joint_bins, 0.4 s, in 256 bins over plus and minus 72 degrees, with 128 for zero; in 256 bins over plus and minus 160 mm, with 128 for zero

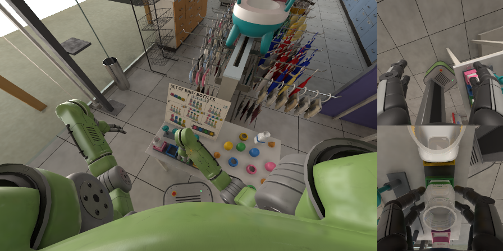R joints -37 -20 31 92 132 131 17, 336 -6 75, 0 0 -100, -88 47 0, 55, tips 18 -36 146, 18 35 146, -18 35 146, -18 -35 146. L joints 31 -27 86 52 124 142 -135, 410 396 216, 0 0 -100, 67 -75 0, 126, tips 18 74 147, 18 -74 147, -18 -74 147, -18 74 147. Torso joints 756. Base. Camera 99 -4 846, 50 -4 -87, -8 -100 0

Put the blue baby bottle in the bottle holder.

128 127 130 128 126 130 127 132 128 124 128 128 133 128 128 133 128 128 123 128 128 128 128 128 128 128 128 255 128 128 128 128 128 128 128 128 128 128 128 128 128 128 128 128
